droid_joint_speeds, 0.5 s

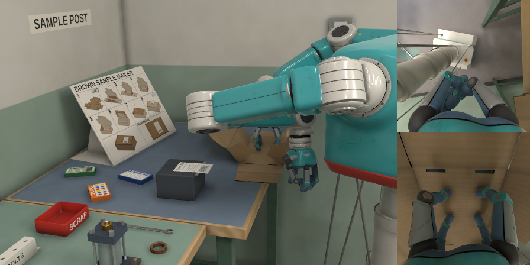R joints 91 30 -108 70 -73 59 64, 528 -132 15, 0 0 -100, -98 20 0, 63, tips 0 -37 123, 37 0 123, 0 39 123, -39 0 123. L joints 71 33 -89 128 -103 85 164, 216 117 14, -17 12 -98, 58 81 0, 0, tips 0 -25 78, -14 0 92, 0 1 107, -99 0 106. Torso joints 479. Base. Camera -409 1102 554, 69 -66 -30, -70 -71 -4

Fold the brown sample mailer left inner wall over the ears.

[0.00, 0.01, 0.00, 0.01, 0.00, 0.00, 0.00, 0.48, 0.000, 0.000, 0.000, 0.000, 0.000, 0.000, 0.000, -0.004, -0.001, 0.000, 0.000, 0.000, 0.01, 0.19, -0.03, -0.13, 0.03, -0.09, -0.31, 1.00, 0.000, 0.000, 0.000, 0.000, 0.000, 0.000, 0.000, 0.000, 0.000, 0.000, 0.000, 0.000, -0.001, 0.000, 0.000, 0.000]
